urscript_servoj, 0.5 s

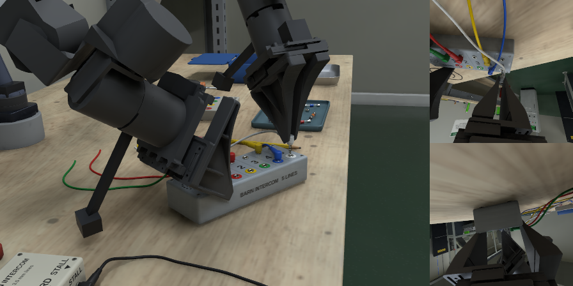R joints 10 6 134 -4 52 -31, 415 -148 32, 43 70 -57, -85 53 1, 65. L joints 39 43 61 41 89 -3, 491 -46 67, 42 -37 -83, 67 75 1, 8. Camera 608 -634 272, -33 88 -34, 94 33 -4
servoj([0.1794, 0.0977, 2.3453, -0.0675, 0.9132, -0.5483]) # right
rq_move(35) # right
servoj([0.6732, 0.7531, 1.0729, 0.7231, 1.5469, -0.0506]) # left
rq_move(227) # left

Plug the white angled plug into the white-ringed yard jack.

rq_move(69) # right
servoj([0.6734, 0.7576, 1.0818, 0.7048, 1.5456, -0.0493]) # left
rq_move(255) # left
